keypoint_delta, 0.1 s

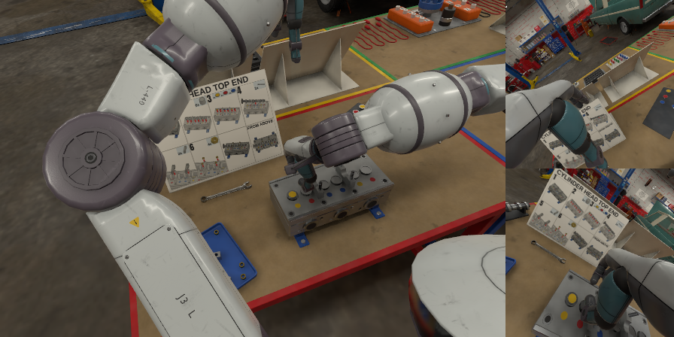R 69 601 507, 0 100 0, -32 0 95, 13, tips 24 34 133, 26 82 135, 8 54 92. L 43 314 687, 0 100 0, 33 0 -95, 119, tips 22 14 152, 30 -130 154, 6 -130 154. Base. Camera 752, -7 73 68, 100 9 0

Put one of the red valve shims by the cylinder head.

R517482525501500506504500497t500500500i500499500m500500501 L501500501500500499500501499 B500500500
